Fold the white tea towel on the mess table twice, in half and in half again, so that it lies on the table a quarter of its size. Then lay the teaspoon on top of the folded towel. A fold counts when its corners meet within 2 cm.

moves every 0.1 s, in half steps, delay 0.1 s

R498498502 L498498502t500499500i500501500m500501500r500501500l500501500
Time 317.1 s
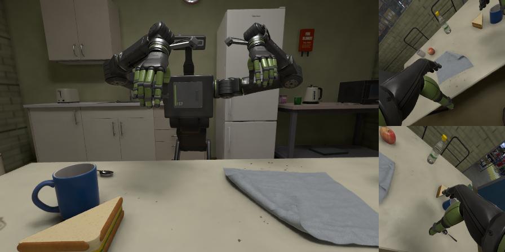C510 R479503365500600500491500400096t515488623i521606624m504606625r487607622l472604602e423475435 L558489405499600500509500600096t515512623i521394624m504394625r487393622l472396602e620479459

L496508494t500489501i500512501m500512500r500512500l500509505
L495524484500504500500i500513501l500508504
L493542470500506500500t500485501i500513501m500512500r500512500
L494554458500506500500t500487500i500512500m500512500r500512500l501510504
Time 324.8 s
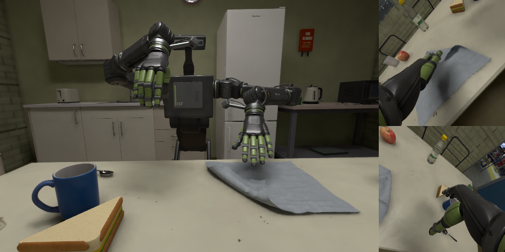C510 R479503365500600500491500400096t515488623i521606624m504606625r487607622l472604602e423475435 L550550381498600496536504593030t557396574i527357597m504347602r482355597l460377585e619501457

L552514494494534504500t497499500
L552514494494534504500
L552516494494534504500t496499500
L552516494494532502500t501500500
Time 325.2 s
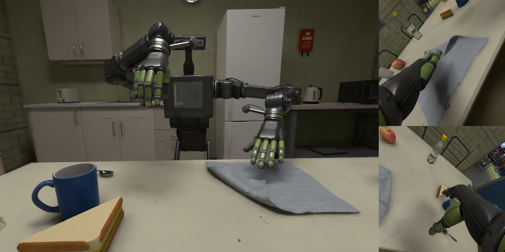C510 R479503365500600500491500400096t515488623i521606624m504606625r487607622l472604602e423475435 L560553380494600493555509583029t555396574i527357597m504347602r482355597l460377585e622501463

L552514494494532502500
L546514494496530504500
L538514493496528504500
L520516493498520502500e492508488
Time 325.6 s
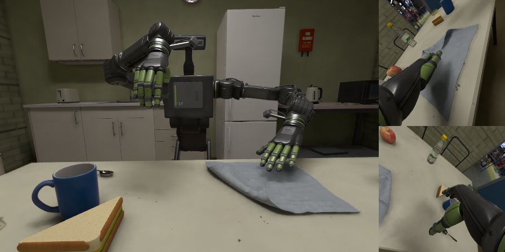C510 R479503365500600500491500400096t515488623i521606624m504606625r487607622l472604602e423475435 L571557378490599491573514567029t556396574i527357597m504347602r482355597l460377585e623502466

L500518492498512502500
L488518492
L486520491
L488514494
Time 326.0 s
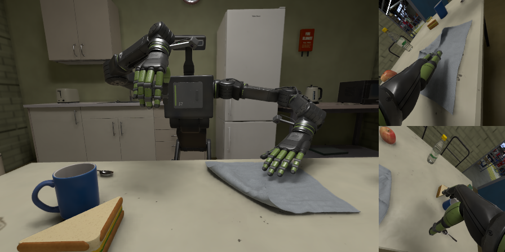C510 R479503365500600500491500400096t515488623i521606624m504606625r487607622l472604602e423475435 L573561376487599491579516559029t556396574i527357597m504347602r482355597l460377585e622504463

hold
L496498502
hold
hold
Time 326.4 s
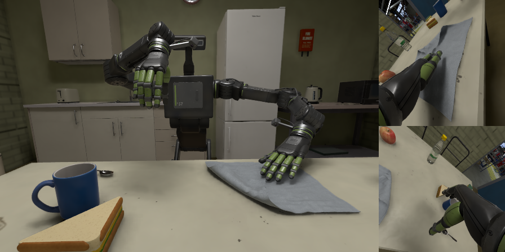C510 R479503365500600500491500400096t515488623i521606624m504606625r487607622l472604602e423475435 L572563375487599491579516559029t556396574i527357597m504347602r482355597l460377585e621505462

L488498496
L480498489
L476498487
L476496487
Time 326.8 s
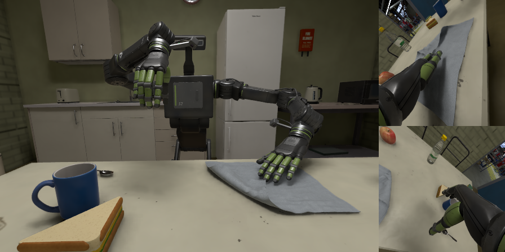C510 R479503365500600500491500400096t515488623i521606624m504606625r487607622l472604602e423475435 L569563373487599491579516559029t556396574i527357597m504347602r482355597l460377585e620506460

L476496487
L476496487
L476496487
L477492485
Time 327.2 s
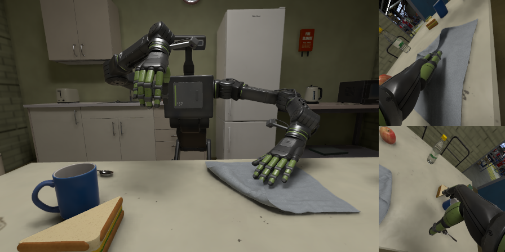C510 R479503365500600500491500400096t515488623i521606624m504606625r487607622l472604602e423475435 L564563370487599491579516559029t556396574i527357597m504347602r482355597l460377585e617507456

L475484483
L471478483
L469476485
L471476483
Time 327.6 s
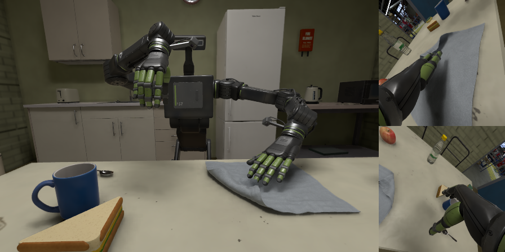C510 R479503365500600500491500400096t515488623i521606624m504606625r487607622l472604602e423475435 L558560366487599491579516559029t556396574i527357597m504347602r482355597l460377585e614507452

L467478481
L463478477e475490471
L461482477
L461484475
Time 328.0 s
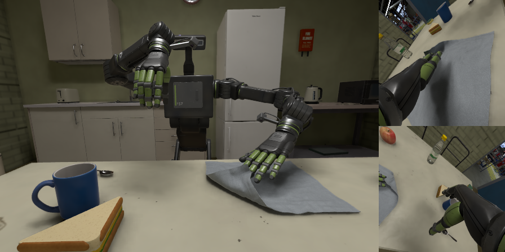C510 R479503365500600500491500400096t515488623i521606624m504606625r487607622l472604602e423474435 L551556361487599491579516559029t556396574i527357597m504347602r482355597l460377585e610506447

L459492476
L459496474
L459504474
L459506476
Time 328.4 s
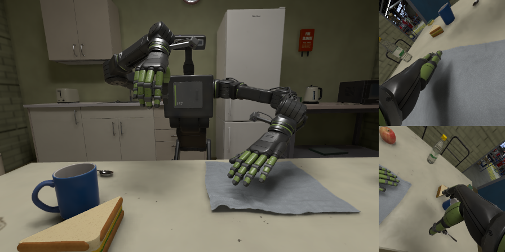C510 R479503365500600500491500400096t515488623i521606624m504606625r487607622l472604602e423474435 L541555354487599491579516559029t556396574i527357597m504347602r482355597l460377585e600506439

L461506479
L467504481498500498500
L480502489
hold
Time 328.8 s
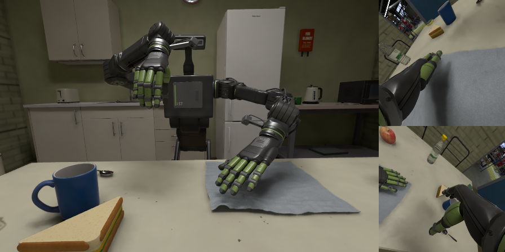C510 R479503365500600500491500400096t515488623i521606624m504606625r487607622l472604602e423474435 L535557350488599491579515559029t556396574i527357597m504347602r482355597l460377585e595507435

hold
hold
hold
L510484504502494496500
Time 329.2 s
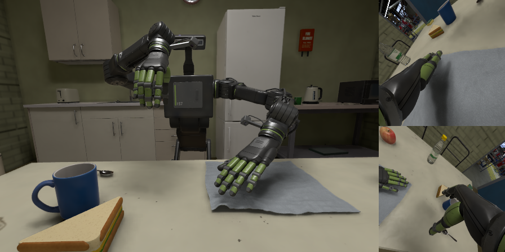C510 R479503365500600500491500400096t515488623i521606624m504606625r487607622l472604602e423474435 L535557350488599491579515559029t556396574i527357597m504347602r482355597l460377585e594507434

L524468507506486492500
L536450507508478490500e518456501
L540444508510474488500e516448501
L534452507510478488500
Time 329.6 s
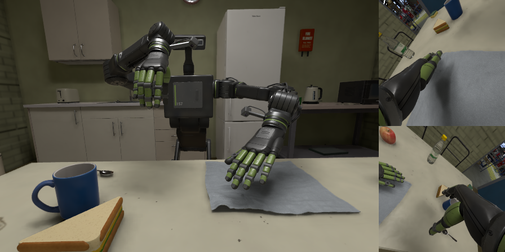C510 R479503365500600500491500400096t515488623i521606624m504606625r487607622l472604602e423474435 L541550351494600495572508569029t556396574i527357597m504347602r482355597l460377585e597501435

L524466507508486492500
L512482502504492496500
L504492502
L498496502
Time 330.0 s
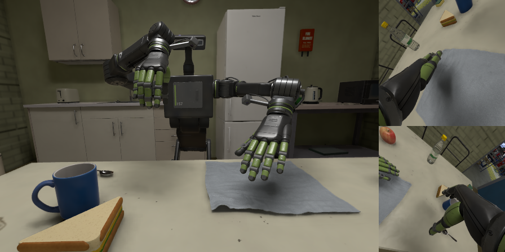C510 R479503365500600500491500400096t515488623i521606624m504606625r487607622l472604602e423474435 L546544352499600500565501576029t556396574i527357597m504347602r482355597l460377585e599495436

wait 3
Lt503502501i499501502m500501501
Lt518519512i496509510m500522517r500509508l500501502
Lt521548530i492522519m500569522r502547523l502521515
Lt500576545i490532523m501600490r506590505l511563514
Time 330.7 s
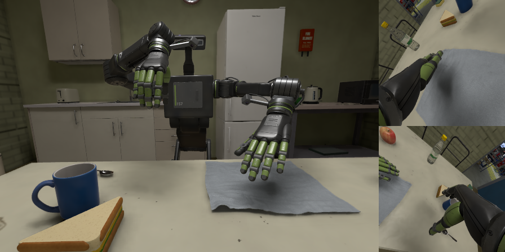C510 R479503365500600500491500400096t515488623i521606624m504606625r487607622l472604602e423474435 L546544352499600499565501576030t561400576i525359600m504351607r482357599l460377585e599495436

Lt457590540i492528517m502582459r507590466l517579485
Lt445573522i496518509m501541451r505556450l514558461
Lt457543505m501510474l510523464
Lt481520497m501502491l505503484
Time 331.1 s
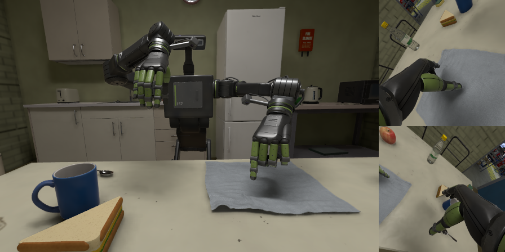C510 R479503365500600500491500400096t515488623i521606624m504606625r487607622l472604602e423474435 L546544352499600499565501576055t539493626i515392623m505454584r489458581l474459579e599495436

Lt489507498r500500494l502500494
Rm500499500 Ll501499496
Ri498500500m500485500r500492501l500499501 Lr500500498
Ri496500500m500453485r500462496l502480507 Lr500500499
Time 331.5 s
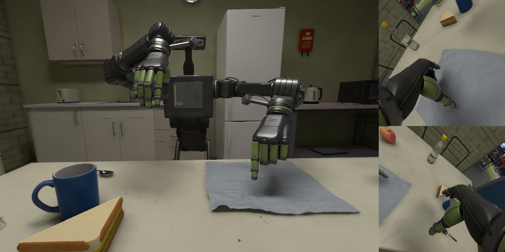C510 R479503365500600500491500400096t515488623i521606624m504606625r487607622l472604602e423474435 L546544352499600499565501576071t516512623i515394624m506456575r490460567l479461561e599495436

Ri495500500m501445465r502437471l505448498
Rm502458453r502446450l507437471
Ri498500500m502482464r502473451l505458452
Rr501495472
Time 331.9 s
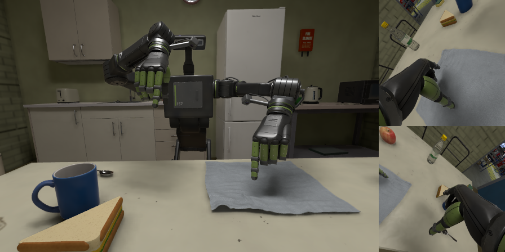C510 R479503365500600500491500400074t515488623i516605624m505549593r489545595l477553600e423474435 L546544352499600499565501576072t515512623i515394624m506456575r490460566l478461560e599495436

Rm501498494l500500482
hold
R508506502t500511501i500489501m500500499r500500499l501500498 L506496504500496500500t500489502i500511502
R524520501 L520494507500488500500
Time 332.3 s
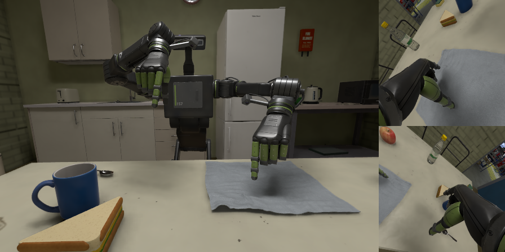C510 R479503365500600500491500400072t515488623i516605624m506543575r490540567l478538561e423474435 L546544352499600499565501576072t515512623i515394624m506456575r490460566l478461560e599495436

R542538498500498500500t500514501i500486501 L536492509500480500500t500486501i500513501
R560550494t500512500i500487500 L548490512500472500500t500490500i500511500
R570558493498498500500t500513500i500487500 L556488512500468500500t500492499i500510499
R572562495t500513500i500488500 L560488512500466500500t500491500i500511500
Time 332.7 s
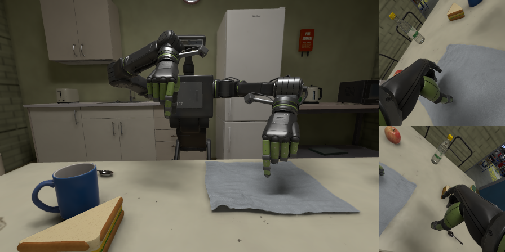C510 R488511364500600500492500400048t515503624i516589625m506544574r490540567l479539560e429478433 L553543354499600499553501585049t515497625i515410626m506456575r490460566l478461560e604494440

R570562495500498500500t500511500i500495500 L560488514500464500500t500490500i500511500
R570562495500498498500t500503500i500495500 L560486514500464500500t500489500i500505500e527486525
R570562493498498498500t500502500 L558488514500466498500i500504500e523486525
R566564494498498500500t500502500 L556488514502466498500t500492499i501511499m500500499r500500499l501500499e519492521
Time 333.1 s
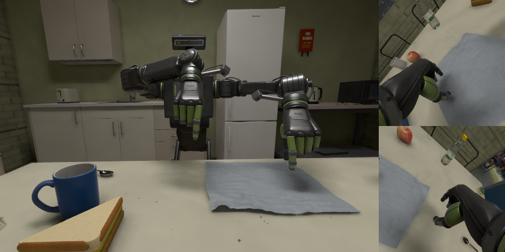C510 R504525362500600501493501400030t515516624i516578625m506544574r490540567l479539560e443484431 L567541356499600499529501596031t515486625i515423625m506456575r490460566l478461560e611491447

R554558496t500509499i500491499m500500499r500501499l500501499 L548490512502470500500t500499500i500502500r501500500l501500500e515494519
R538542497t500502500i499499500m500500501 L536490507500480500500t501489498i501512498m500500498r500500499l500500499
R522526499t500510499i500490499m500500499r500500498 L520494507500488500500t500502500i499496500m500500501r500500501l500500501
Rt500497500i500504500m500500501r500500501 L506494504m500500501
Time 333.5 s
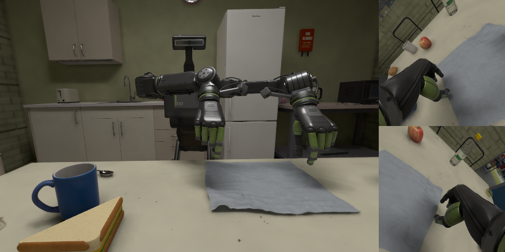C510 R516538360500600500494500400022t515521624i515572625m506544574r490541566l479539559e456490432 L577539358499600500508500600021t515479624i516429625m506456574r490460566l479461559e615490451

Rr500500501 L500496502
Rr500500501
R498498502
R500508504 L498508502l500500499
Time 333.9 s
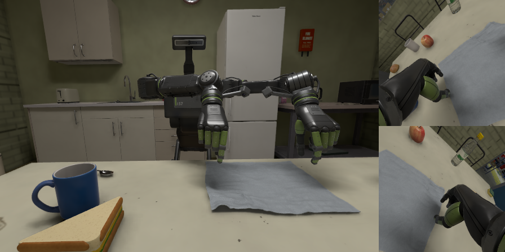C510 R518539360500600500494500400026t515519624i515575625m506544575r490540566l479539559e457491432 L578539358499600500506500600025t515481624i515425625m506456574r490460567l479461560e615490451

R500526506 L498526502
R500542504 L498540502
R500550504 L498548502
R500544504 L498542502
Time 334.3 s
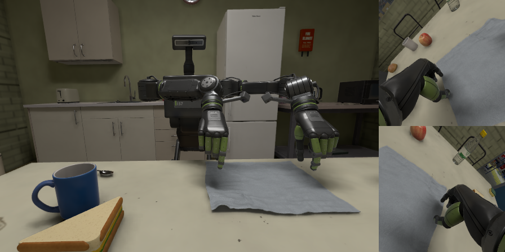C510 R518545361500600500494500400026t515518624i515576625m506544575r490540566l479539559e457494432 L578544358499600500506500600026t515482624i515425625m506456574r490460567l478461559e615492451

R500534504 L498534504
R498524502 L498524504
R498520502 L498520502
R498512502 L498512502
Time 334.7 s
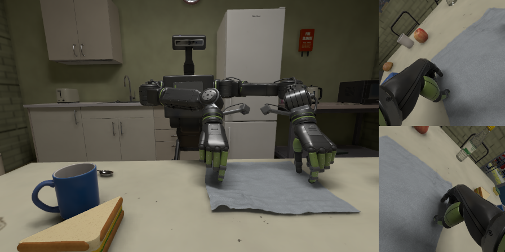C510 R518553361500600500494500400026t515518624i515576625m506544575r490540566l479539559e458498432 L578553358499600500506500600026t515482624i515425625m506456574r490460567l478461559e615495451

R498504502
R498500502500498500500
hold
Li500499501
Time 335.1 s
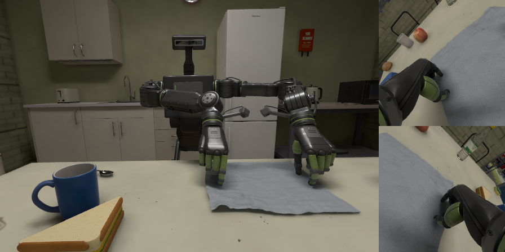C510 R518555361500600500495500400026t515518624i515576625m506544575r490540566l479539559e458499433 L578554358499600499506501600026t515482624i515425625m506456574r490460567l478461559e615495451

R498502502
R498506502t499500501
R498508502 Li501498500
Lt501500501
L500506502
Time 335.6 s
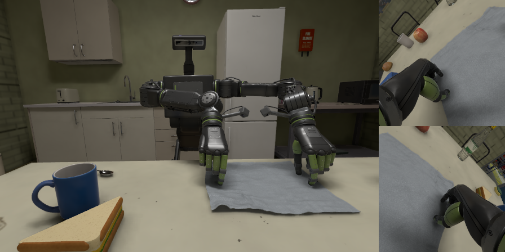C510 R518555361500600500495500400026t515519625i515576625m506544575r490540566l479539559e458499433 L578554358499600499506501600026t515482624i515425625m506456574r490460567l478461559e615495451

hold
hold
R498506502t500505500i500496501 L498504502t500494500i499504500
R498502502 L498502502
R498502500498500500500t500505500 Li500505500
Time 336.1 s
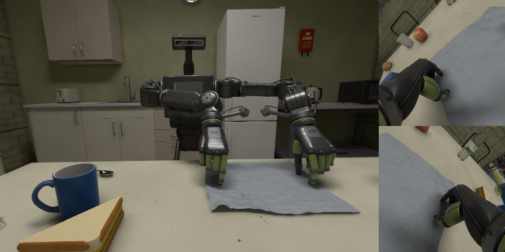C510 R518555361500600501495501400025t515519625i515575625m506544575r490540566l479539559e459499433 L578553358499600500506500600025t515481625i515425625m506456574r490460567l478461559e614495450

Rt500505500i500494500 Lt500494500i500505500
Rt500505500i500493500 Lt500494500i500505500
Rt500505500i500493500 Lt500494500i500505500
Rt500506500i500493500 Lt500494500i500506500
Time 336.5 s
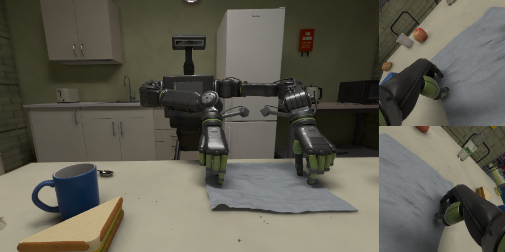C510 R518555361500600500495500400017t515525625i515570626m506544575r490540566l479539559e458499433 L578553358499600500506500600016t515475625i515430626m506456574r490460567l478461559e614495450

Rt500506499i500493499 Lt500494500i500506500
Ri500492499 Lt500494500i500506500
Rt500505500i501493500 Lt500494500i500506500
Lt500494500i501506500
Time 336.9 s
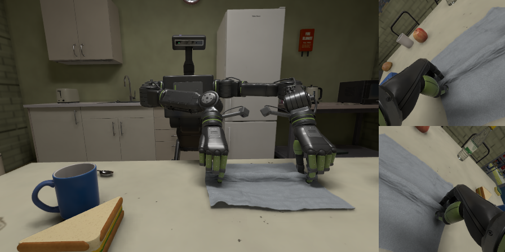C510 R518555361500600500495500400007t515531624i515561625m506544575r490540566l479539559e458499433 L578553358499600500506500600007t515468625i515437626m506456574r490460567l478461559e615495450

Rt500503500i501494500 Lt500493500i501506500
Rt500505500i501493499 Lt500493499i501506500
Rt500505500i501493499 Lt500493499i500506499
R498502504t500505500i501494499 Lt500493499i501507499
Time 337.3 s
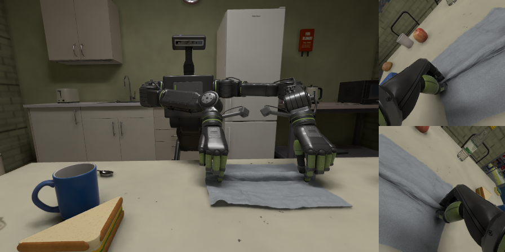C510 R518555361500600500495500400000t515535624i516555626m506544575r490540566l479539559e458499432 L578553358499600500506501600000t515461625i516444626m506456574r490460567l478461559e615495451

Rt500505500 L500502504
R498494502t500506500i501495499 L500494504t501493498i501507498r500500499
R498484502t500507499i501494498 L500484502t501486495i502515495m500500497r500500497l501500498
R498472502t500508499 L500472502t502480492i504522491
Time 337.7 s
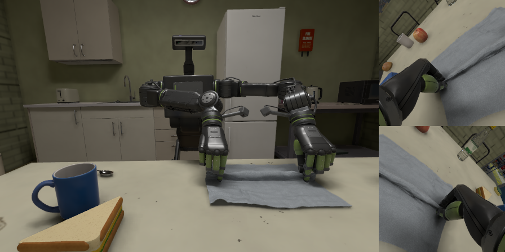C510 R518554361500600500495500400000t515538626i517553626m506544575r490540566l479539559e458498432 L578553358499600500506500600000t515459625i516444627m506456574r490460566l478461559e615495451

R496464502t500508497m500500499 L498462504t502479492m500500497r500500497l501499497
R498460502t501516495i502487496m500500497r500500498l500500499 L498458502m500500497r500500497
R498460502t502523492i503481492r500500497l500500497 L498460502500498498500t502480492m500500497r500500497l501500498e500482498
R498474504t502524491i503480491m500500497l501500497 L500474502m500500497r500500497l500500498
